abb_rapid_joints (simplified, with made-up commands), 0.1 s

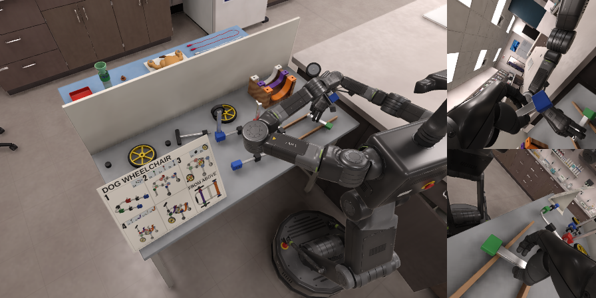R joints 61 15 -61 49 92 -89 -95, 504 -82 47, 0 0 -100, -53 85 0, 30, tips 15 24 124, 23 69 125, 6 69 125, -10 40 66, -22 39 60. L joints 79 45 -72 121 67 -37 1, 445 1 326, 46 -35 -82, -16 88 -46, 14, tips 16 -30 124, 25 -59 126, 7 -61 125, -10 -43 55, -22 -42 51. Torso joints 389. Base. Camera -304 795 1179, 55 -22 -81, -34 -94 3
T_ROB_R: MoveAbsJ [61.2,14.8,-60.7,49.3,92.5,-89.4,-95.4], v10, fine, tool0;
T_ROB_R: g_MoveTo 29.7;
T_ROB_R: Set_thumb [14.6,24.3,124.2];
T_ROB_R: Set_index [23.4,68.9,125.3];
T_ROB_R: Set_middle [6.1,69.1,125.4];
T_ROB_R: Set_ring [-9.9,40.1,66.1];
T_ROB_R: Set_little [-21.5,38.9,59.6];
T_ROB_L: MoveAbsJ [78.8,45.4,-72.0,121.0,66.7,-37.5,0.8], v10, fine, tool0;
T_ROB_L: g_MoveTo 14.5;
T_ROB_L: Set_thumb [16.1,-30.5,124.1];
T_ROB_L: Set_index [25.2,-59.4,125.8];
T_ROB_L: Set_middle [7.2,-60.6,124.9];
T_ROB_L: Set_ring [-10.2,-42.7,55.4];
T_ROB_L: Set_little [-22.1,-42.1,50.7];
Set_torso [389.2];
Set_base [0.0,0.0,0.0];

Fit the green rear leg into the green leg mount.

T_ROB_R: MoveAbsJ [60.5,14.0,-60.8,47.2,91.9,-88.6,-97.1], v100, fine, tool0;
T_ROB_R: g_MoveTo 29.8;
T_ROB_R: Set_thumb [14.7,24.3,124.2];
T_ROB_R: Set_index [23.4,69.0,125.4];
T_ROB_R: Set_middle [6.1,69.3,125.4];
T_ROB_R: Set_ring [-10.0,40.6,65.8];
T_ROB_R: Set_little [-21.3,39.5,59.5];
T_ROB_L: g_MoveTo 0.3;
T_ROB_L: Set_thumb [20.6,-60.8,111.0];
T_ROB_L: Set_index [21.1,-42.6,118.9];
T_ROB_L: Set_middle [5.6,-46.3,117.5];
T_ROB_L: Set_ring [-10.5,-42.2,55.8];
T_ROB_L: Set_little [-21.7,-42.1,50.6];
Set_base [-0.1,0.0,0.0];
